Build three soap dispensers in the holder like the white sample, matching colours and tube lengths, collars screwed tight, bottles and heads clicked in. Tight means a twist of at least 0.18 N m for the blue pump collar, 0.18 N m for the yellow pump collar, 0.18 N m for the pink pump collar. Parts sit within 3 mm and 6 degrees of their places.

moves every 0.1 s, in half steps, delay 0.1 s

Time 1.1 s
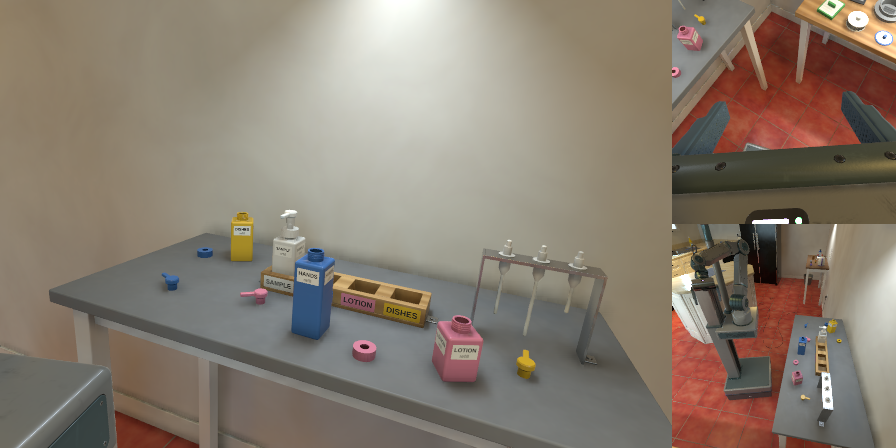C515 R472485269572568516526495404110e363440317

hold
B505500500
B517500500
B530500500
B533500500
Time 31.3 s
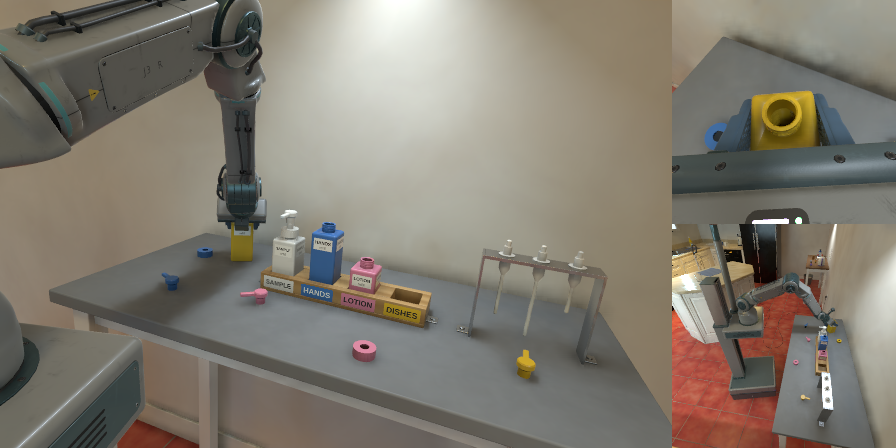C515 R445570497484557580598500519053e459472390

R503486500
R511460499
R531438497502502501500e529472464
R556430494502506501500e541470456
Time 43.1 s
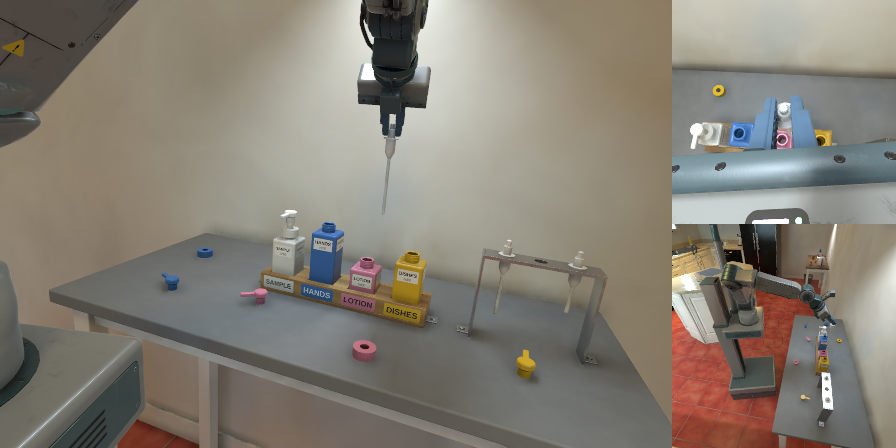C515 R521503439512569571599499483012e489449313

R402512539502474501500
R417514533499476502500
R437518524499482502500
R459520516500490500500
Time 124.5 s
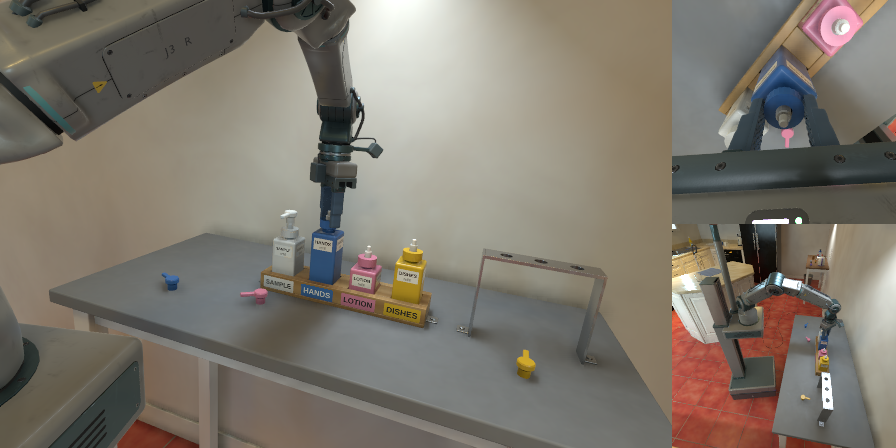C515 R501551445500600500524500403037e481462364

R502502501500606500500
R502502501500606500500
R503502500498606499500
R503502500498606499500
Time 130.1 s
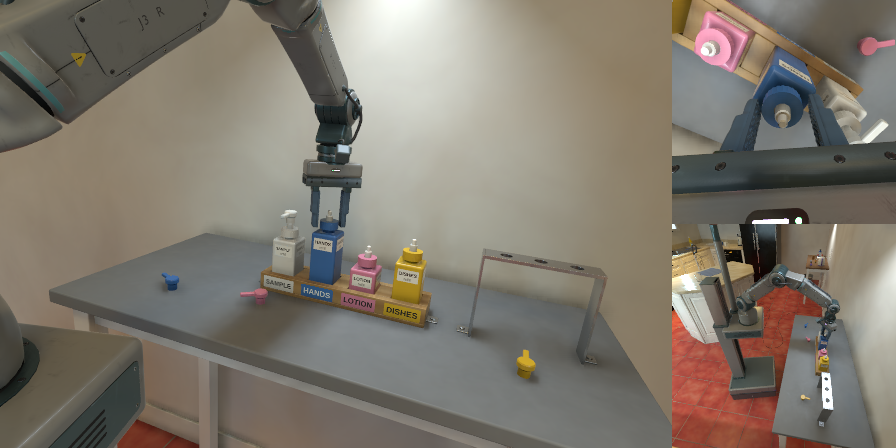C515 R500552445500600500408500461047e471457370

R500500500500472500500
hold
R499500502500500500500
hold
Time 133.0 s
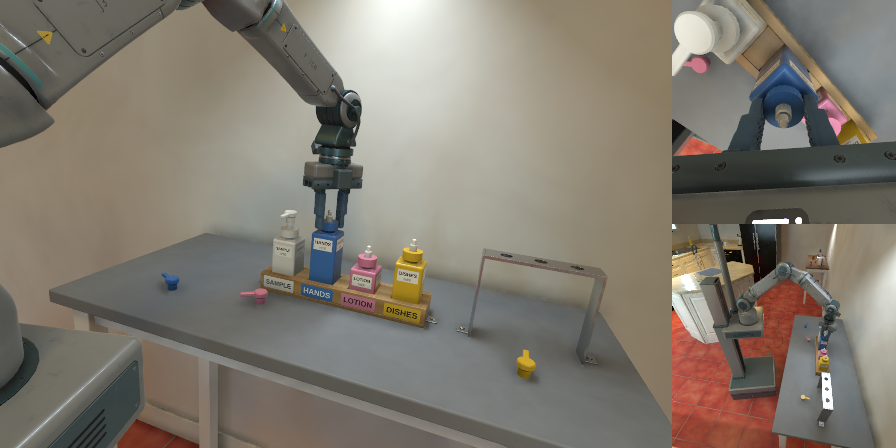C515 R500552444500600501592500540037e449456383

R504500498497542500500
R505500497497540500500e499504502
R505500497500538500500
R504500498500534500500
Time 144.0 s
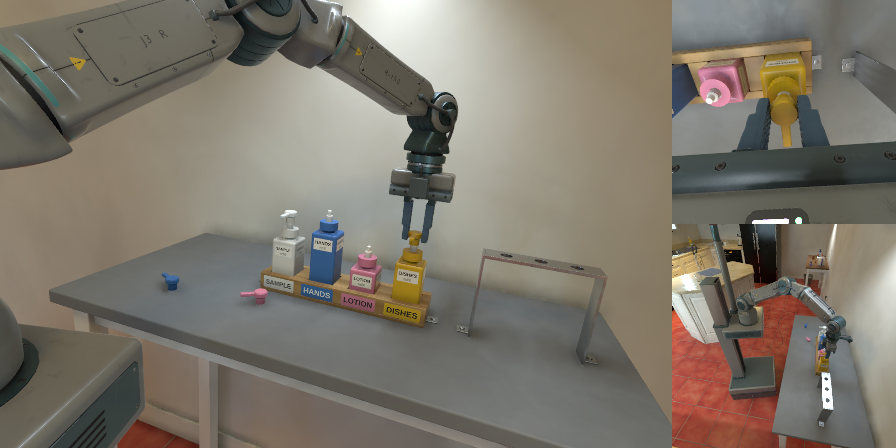C515 R541551430500600501594500465027e471471381

R498476499
R497450500
R483432502500496500500
R462428503500492500500
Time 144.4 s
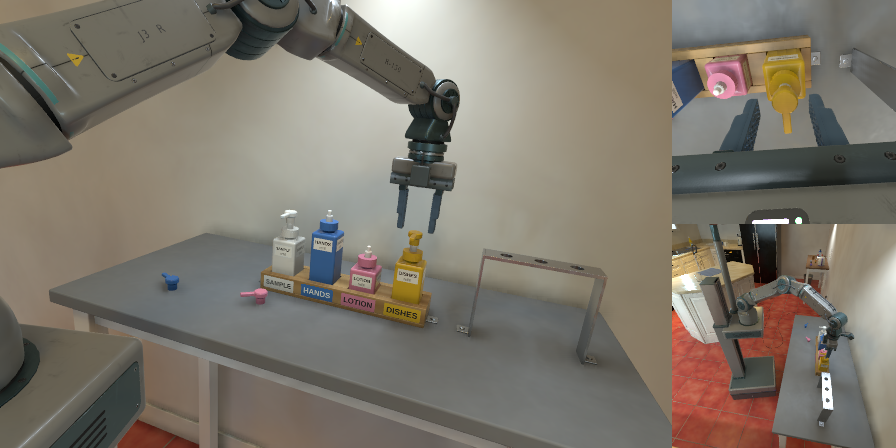C515 R540542430500600500594500466047e470467379

R431450506500484500500
R404480507499476502500e437438485
R394502510497470500500e436442484
R396510508500470500500e437450485
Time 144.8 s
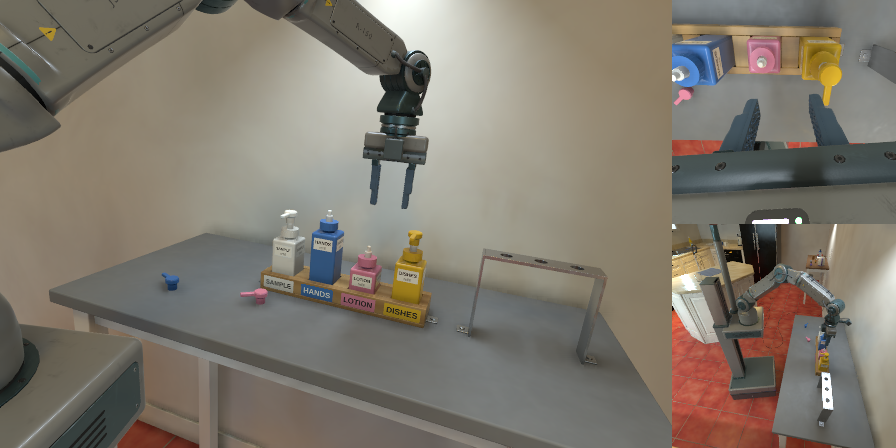C515 R522536431500600500598500482047e457454376

R396512508500470500500e440456485
R395514506500470500500
R394514507499472502500
R396514508499472502500
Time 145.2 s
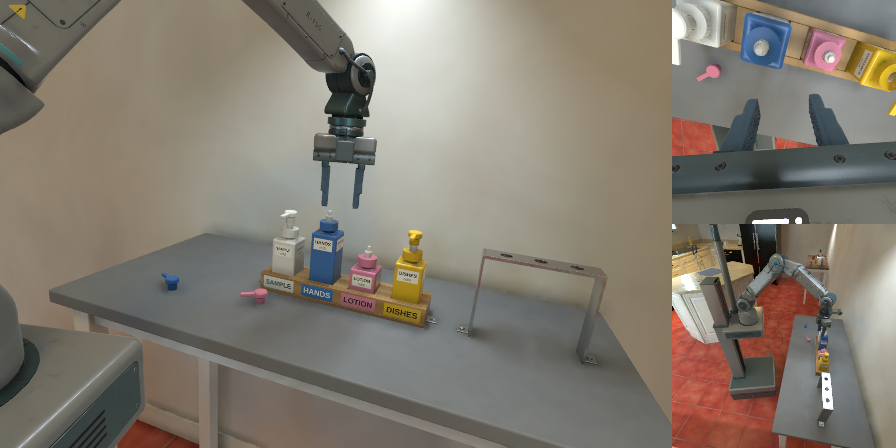C515 R499539433500600500600500504047e445445373

R397514510500470500500
R396514508500470500500
R396512508500470500500
R396514508499470502500
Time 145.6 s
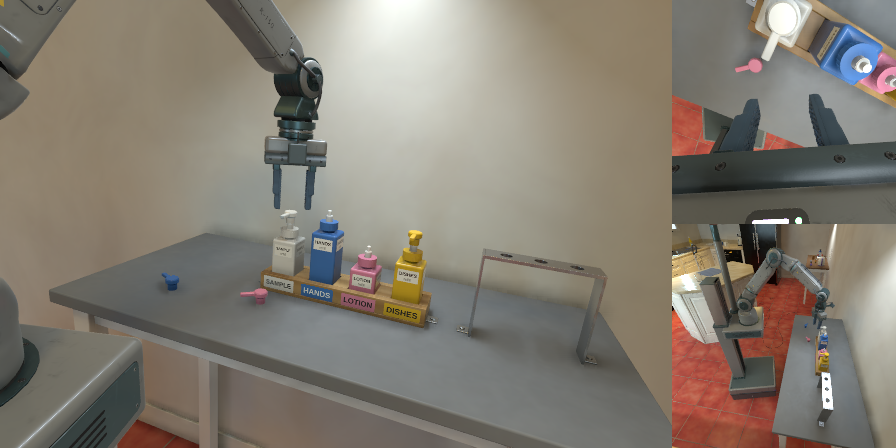C515 R476542435501600500596499526047e435440370

R397514507499472502500
R397516507500472500500
R398520508502470501500
R398526508500470500500
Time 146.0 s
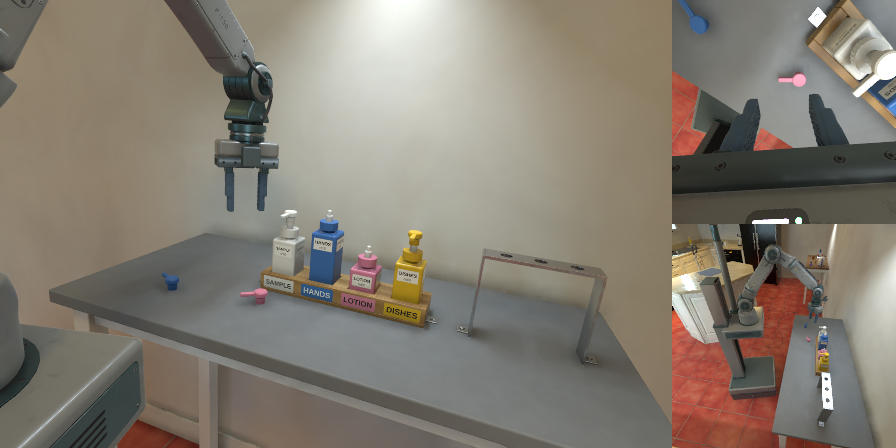C515 R453546436500600500588500547047e426438369

R403534509500472500500
R407544507499472502500
R414558505499470502500
R424568505500472500500
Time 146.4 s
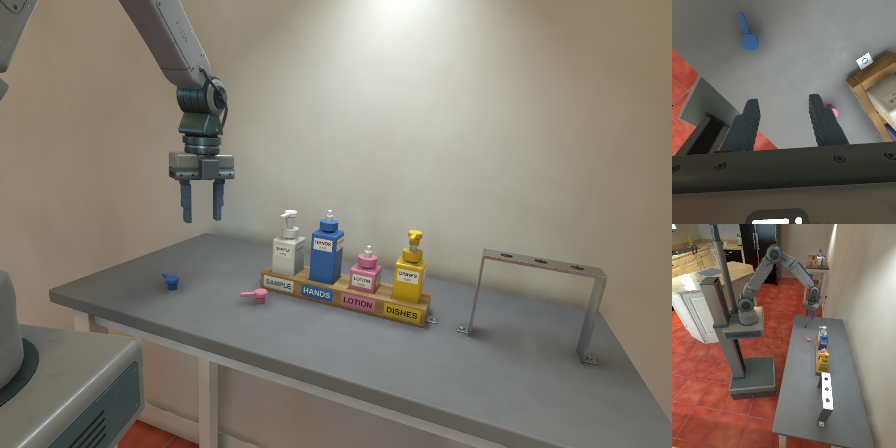C515 R433555438500600500576500565047e420440372

R439576505502478501500e487532538
R453582504502486501500e495536542
R475576503500494500500
R486562502500498500500
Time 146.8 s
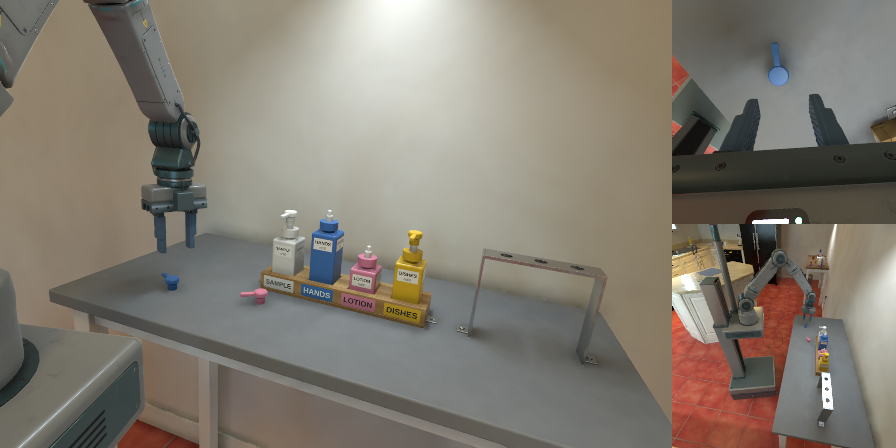C515 R423572439500600500568500574047e417448381

R493542499
R498526499
R500514500
hold
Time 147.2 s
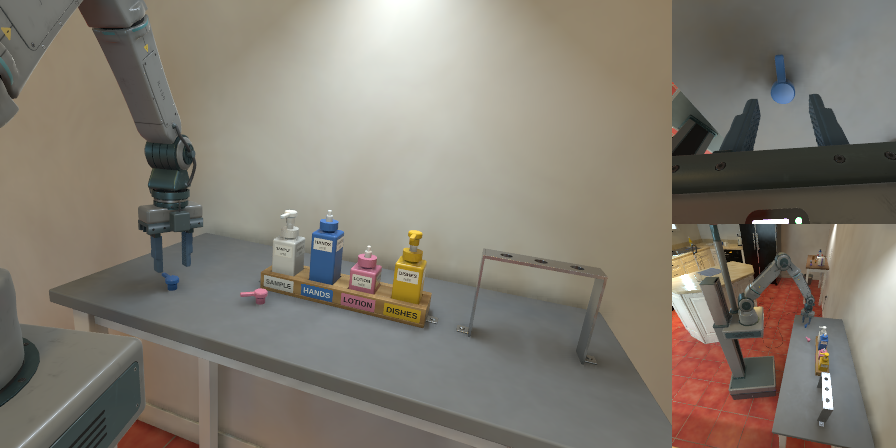C515 R422579439500600500568500574047e416452384

hold
hold
R498520499500498500500
R496542499
R497544500
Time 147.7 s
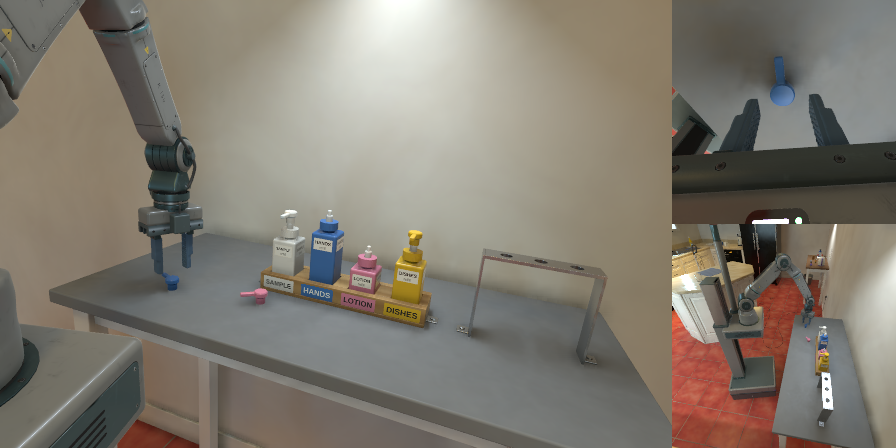C515 R421582439500600500567500574047e416454387

R500530500
R501516498
hold
hold
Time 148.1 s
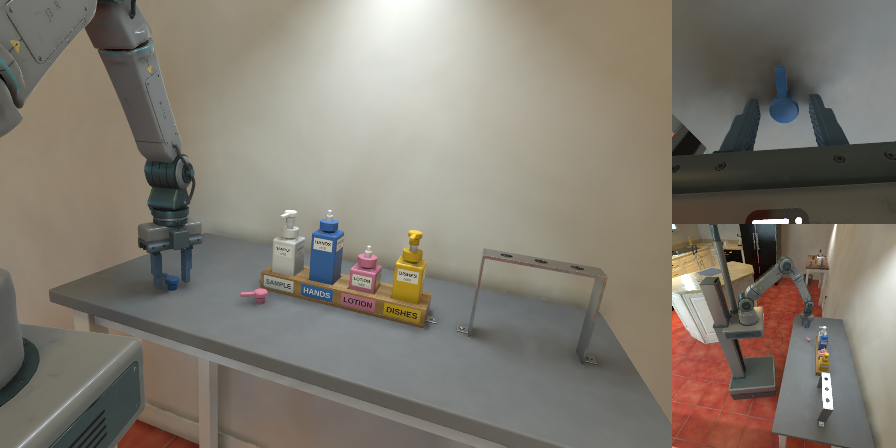C515 R421588439500600500567500574047e416457389

hold
R500500500500500500468
hold
hold
hold
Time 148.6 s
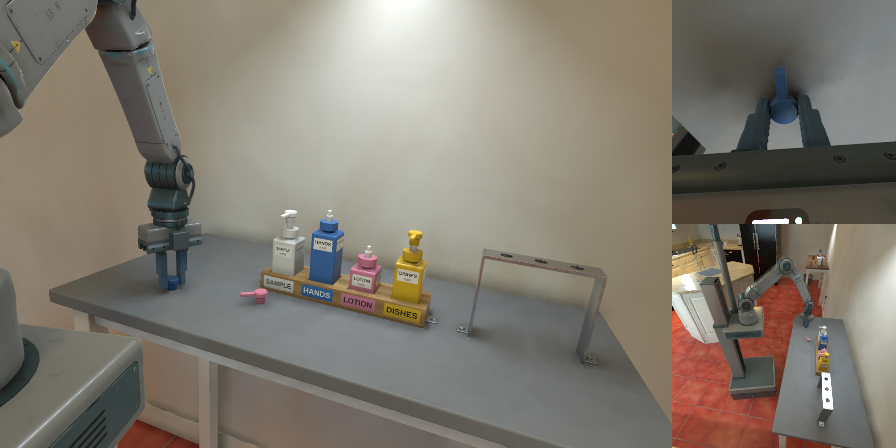C515 R421588439500600500567500574025e416457389

R503482500
R507454501
R522426502500490500500
R540408504500472500500
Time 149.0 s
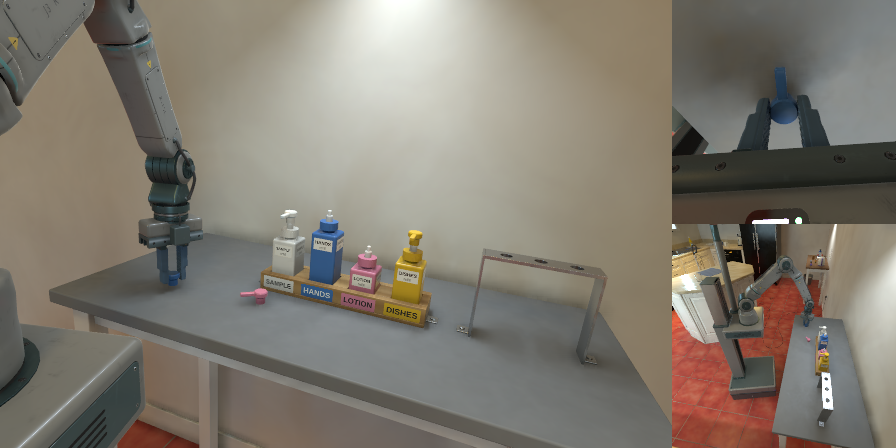C515 R422582439500600500566500575025e417452384

R562402506499452502500
R582408507499434502500
R596420508500422500500
R603428509500420500500
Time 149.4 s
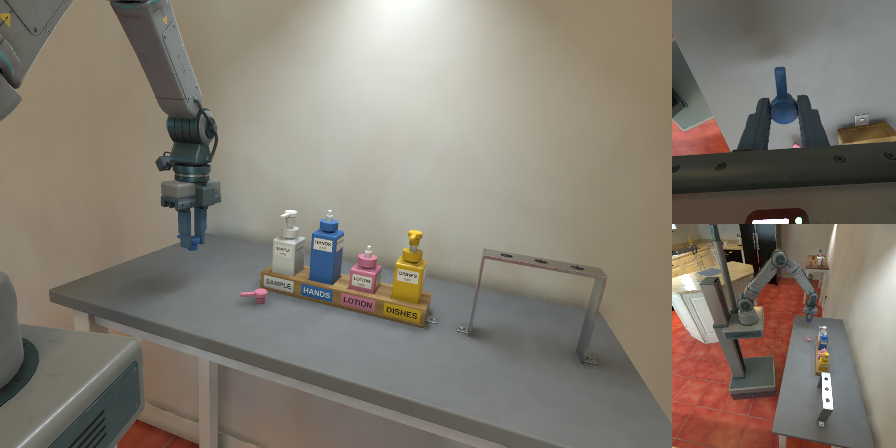C515 R437561440500600500532500595025e429443375

R606436511499420502500e574492472
R611442509499420502500
R615448510502420501500
R614450512502420501500
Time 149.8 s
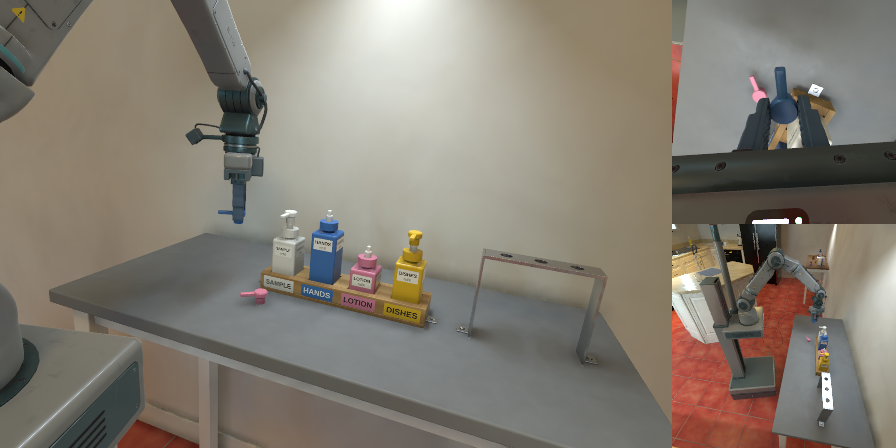C515 R461547442500600500472500596025e445442369

R614450512500418500500
R615450510500418500500
R609456508500424500500
R601468509500432500500
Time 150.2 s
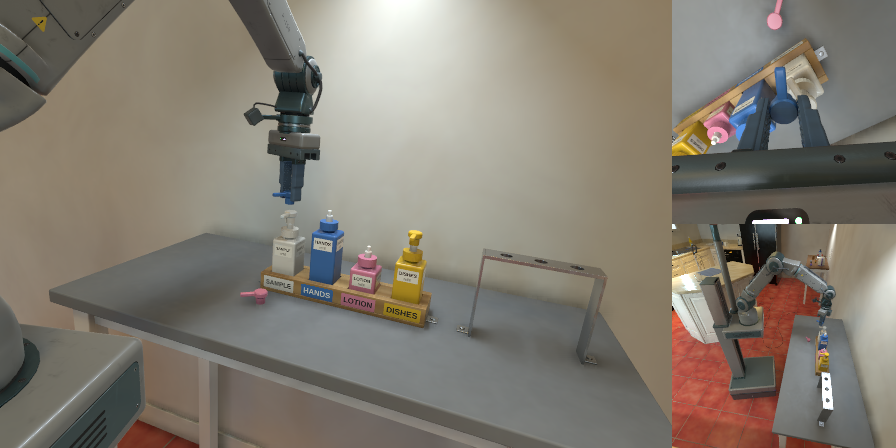C515 R486536444500600500423500563025e458447368

R581490508500448500500
R550516505500470500500
R524524502
hold
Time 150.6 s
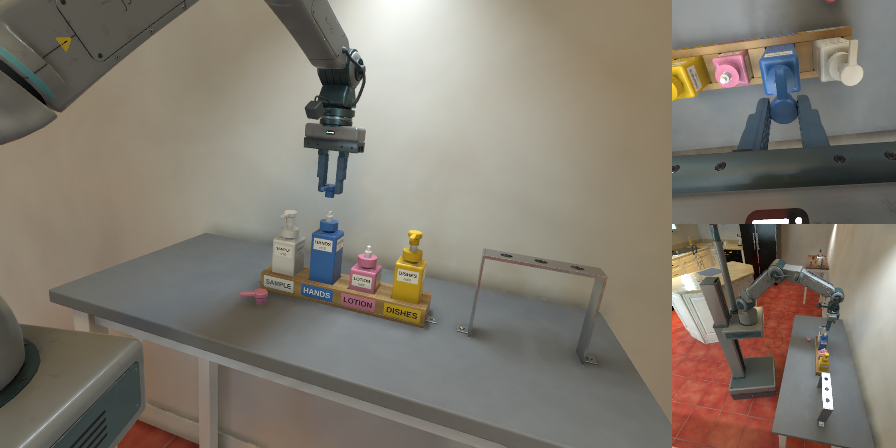C515 R501536446500600500407500536025e466453369

hold
hold
hold
R495510496500496500500
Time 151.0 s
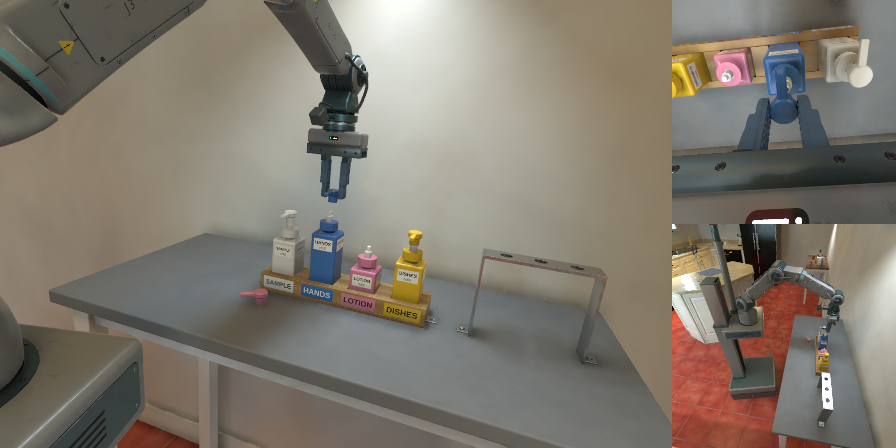C515 R501537446500600500407500536025e466453369

R492518491
R493518492
R497514497502498501500
R500514500
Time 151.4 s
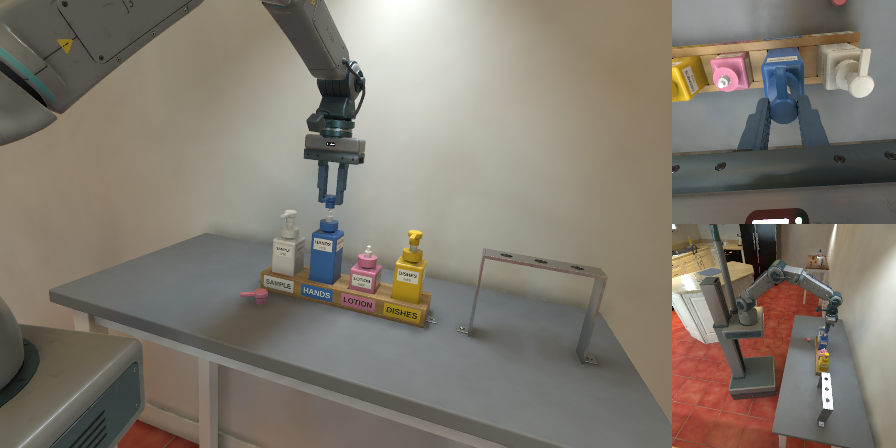C515 R500540445500600500406500534025e466452369

R500514500500500500500
R500512500
R500516500
R500520500
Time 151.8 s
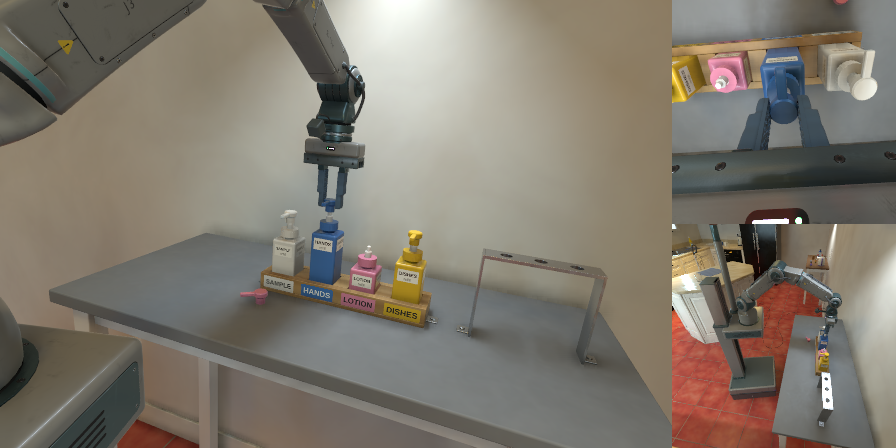C515 R500542445500600501406500534025e466453369

R498524499
R498524499
R498528499
R500532497
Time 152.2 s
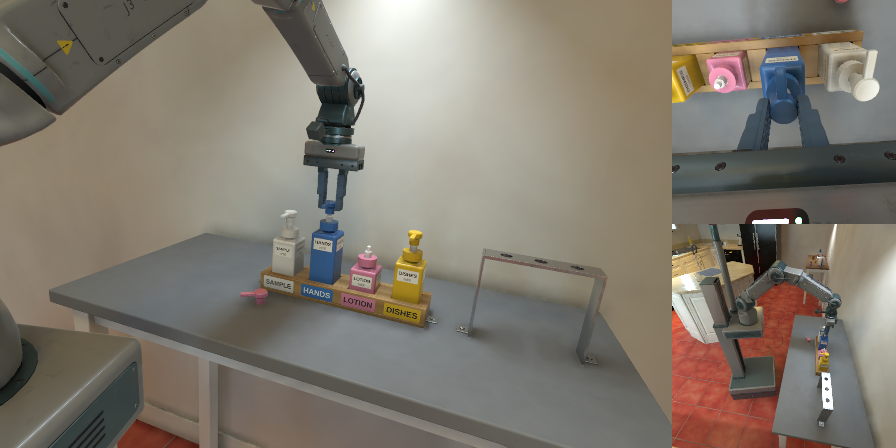C515 R500543445501600501406500534025e466453370

R500534497
hold
hold
R500520497
R500514497
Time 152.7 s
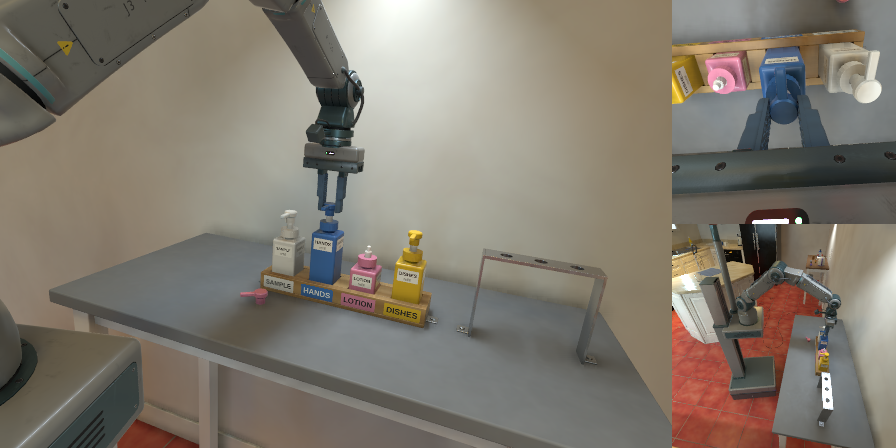C515 R500544445501600501406500534025e466453370

R500508497
R500506497
R498504499
hold
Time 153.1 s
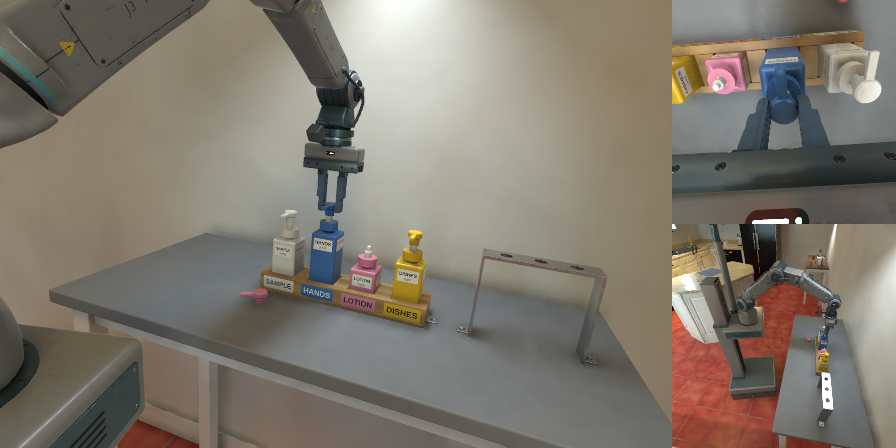C515 R500544445500600501406500534025e466453370

hold
R500502497499500502522
R500496497
R500470500e502492491
R496444499498496499500e496484486
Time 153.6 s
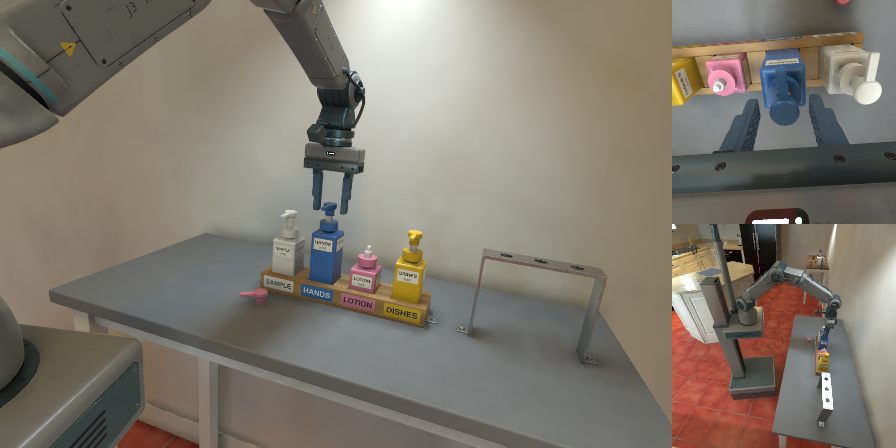C515 R500543445500600500406500534047e466453369

R476446488497472500500
R451464478492446501500
R437488470484428500500
R433506469477416500500
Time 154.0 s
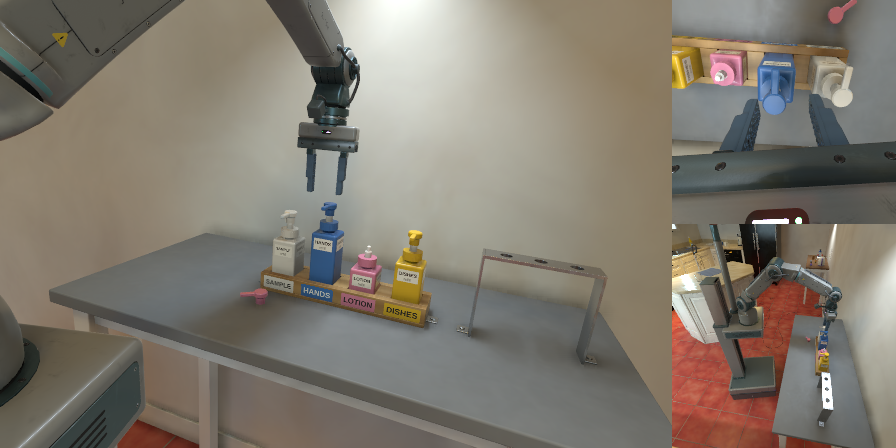C515 R493533441500600496400501507047e463447365

R438516468474416497500
R444516470475422493500
R452520474476428488500
R459526477477430484500
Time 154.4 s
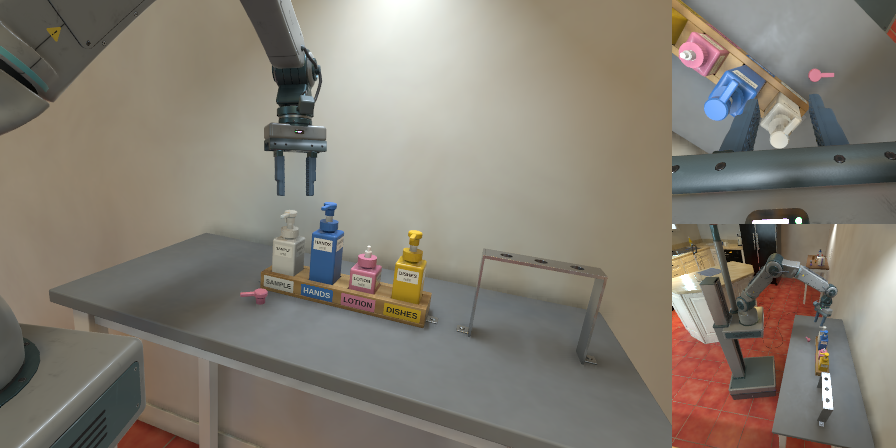C515 R480536435512597481414500448047e457445367

R468532482479434481500
R476534486484438479500
R480536489485442477500e474500513
R485540493486442476500e476502514
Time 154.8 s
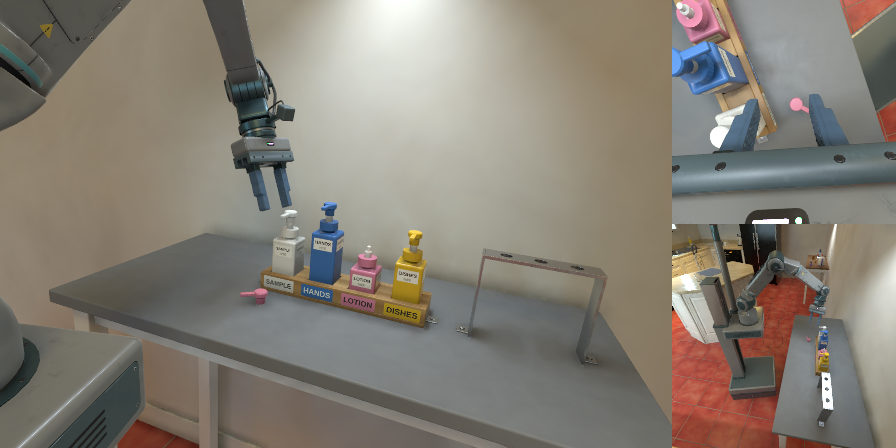C515 R474543431537590479449501414047e450444369

R490542497490442474500e472500516
R493542499493444471500e469500516
R493542502497444469500
R495546503500446472500
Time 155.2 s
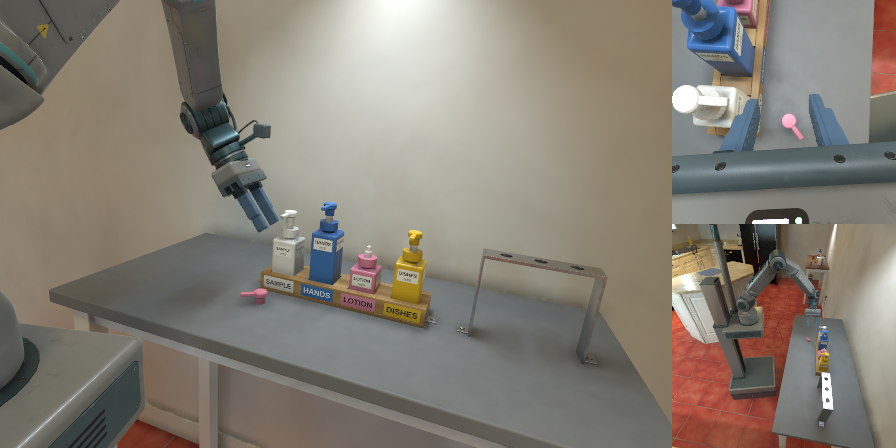C515 R471553431561579493490500401047e443445373

R492566501501464480500
R488586498500482490500
R493584499
R497566497
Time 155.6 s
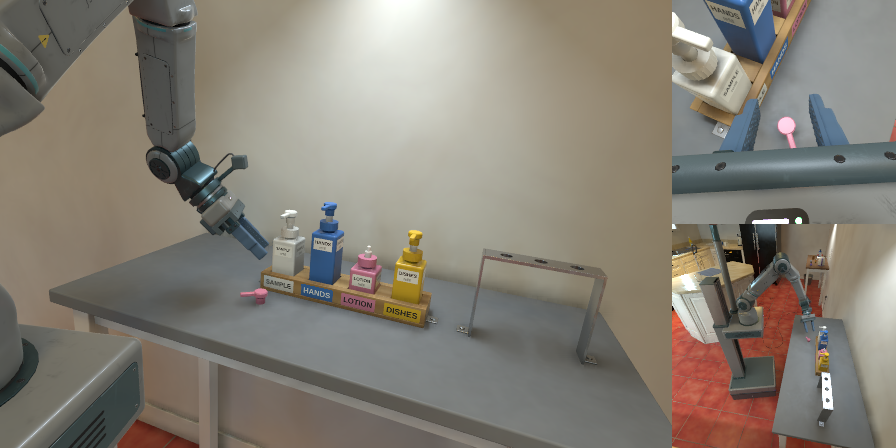C515 R469570431571570509513499401047e440453383

R500546497e510534526
R500530500
R500514500
R500504500
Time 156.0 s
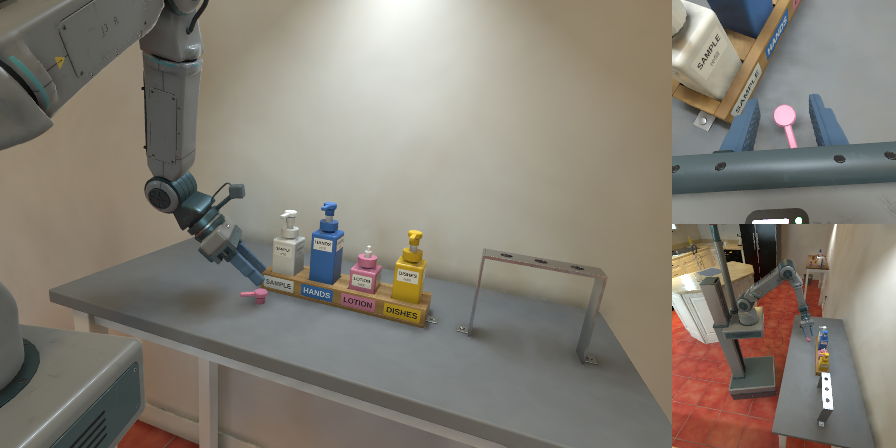C515 R469577431571570509513500401047e442458387

hold
hold
R503522503
R506542502
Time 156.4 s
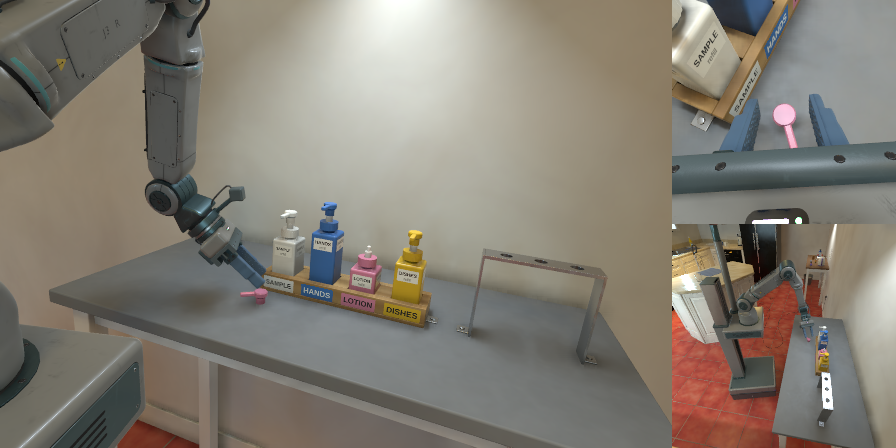C515 R470579431571570509513500401047e442460388

R506544502
R504530501
R503514500
hold
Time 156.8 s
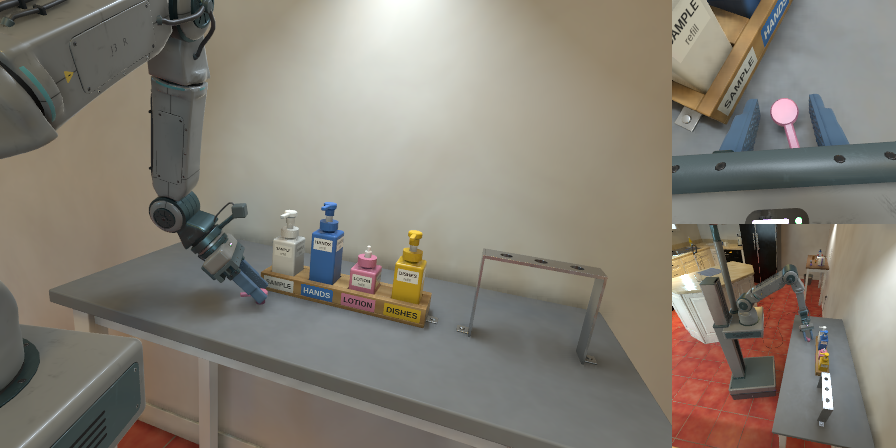C515 R471586431571570509513500401047e442465392

R500500500
hold
R500500500500498500468
hold
hold
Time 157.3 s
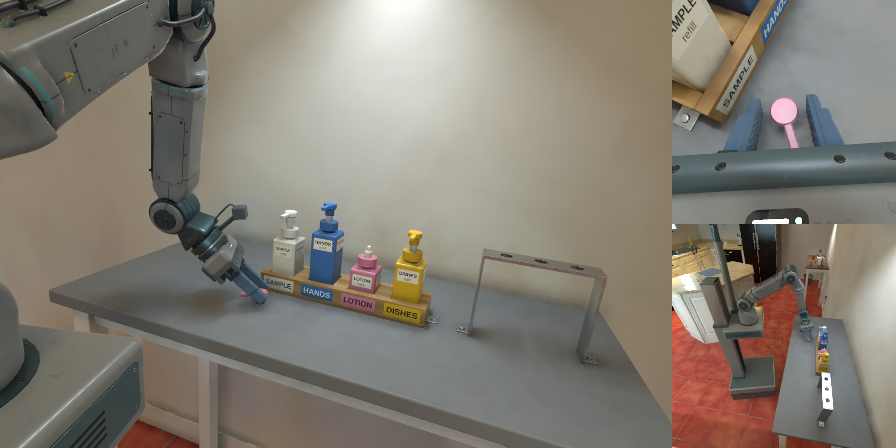C515 R471586431571570510514500401025e442465392

hold
R500496500
R500476500
R500450500
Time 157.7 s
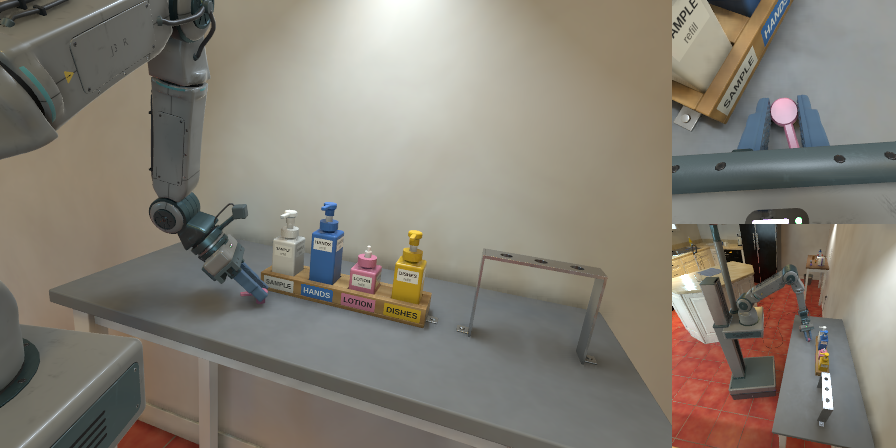C515 R471584431571570510514500401025e442463390

R503426500
R506410499e501436447
R511396499e503430436
R517390498500500500500
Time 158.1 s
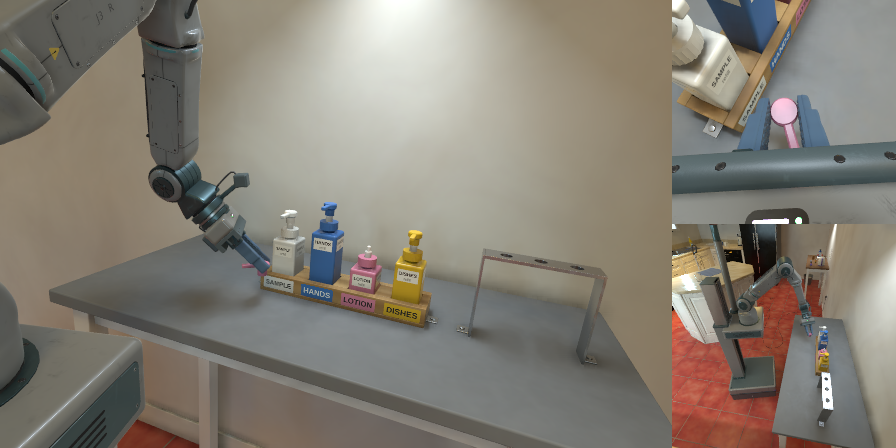C515 R472565431571570510514500401025e442450379

R523388500500486500500
R532390502500472500500
R547396502500460500500
R562408503500454500500
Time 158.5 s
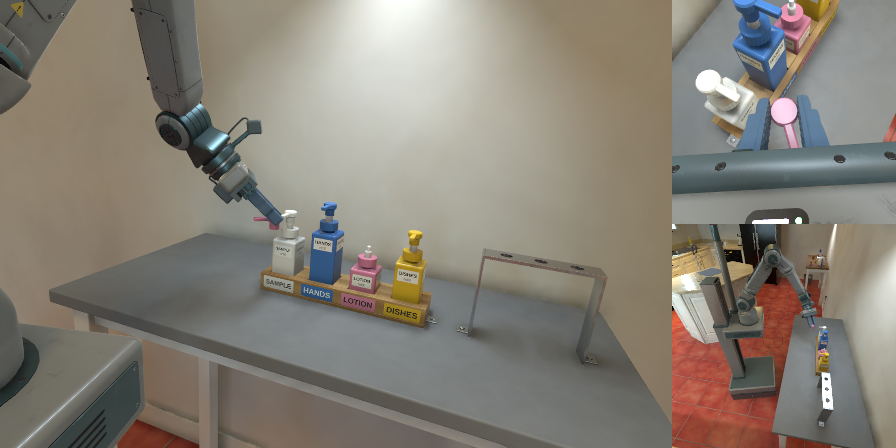C515 R479541431567570523532500405025e440434359

R578430502502452501500
R594454501502452501500
R604482499502452501500
R604506499500454500500e559508475
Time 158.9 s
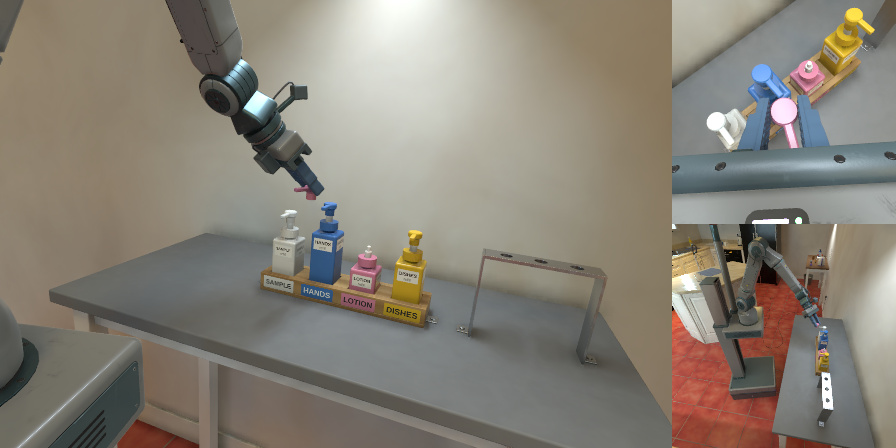C515 R499530432555570545563500423025e444429345

R584530498500458500500
R565544499502464501500
R551550500502470501500
R538556500502480501500
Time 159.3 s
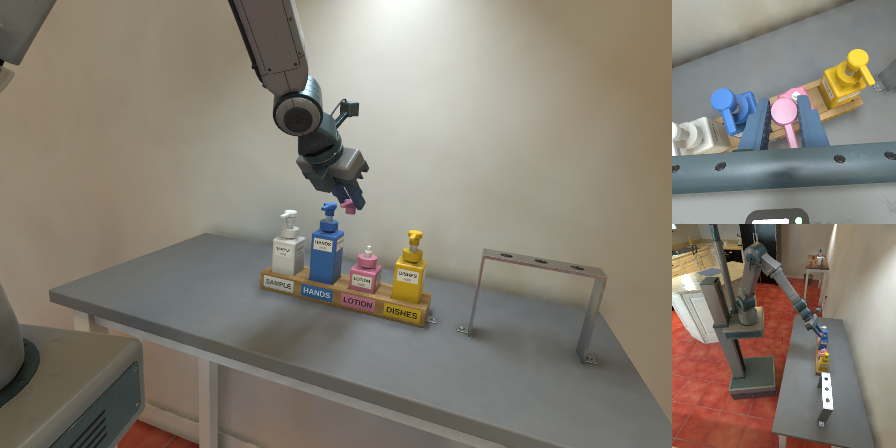C515 R514539431541570558582500443025e464435340

R523560500
R509550502e563542492
R502534501e546532491
R501516498e522516495
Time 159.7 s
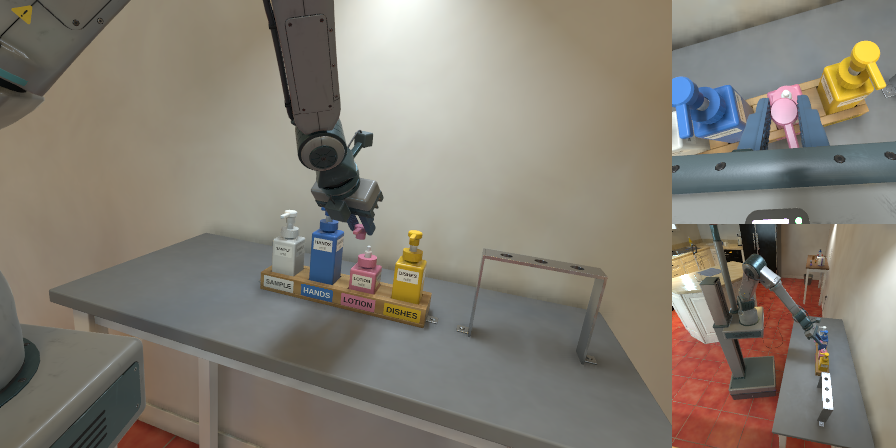C515 R518550431539570560584500446025e478444338

R500504500500498500500e506504499
hold
R500500500500500500500
R503502503
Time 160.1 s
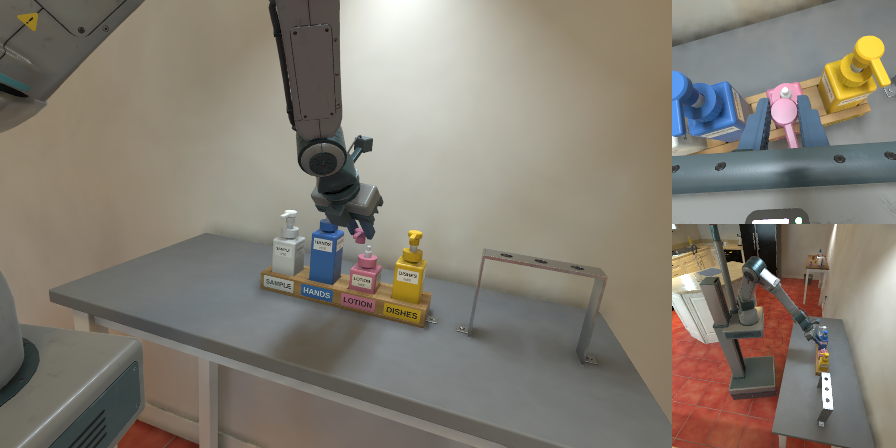C515 R518550431538570560584500446025e479445337

R510504516
R519506528
R520506529
R516506525
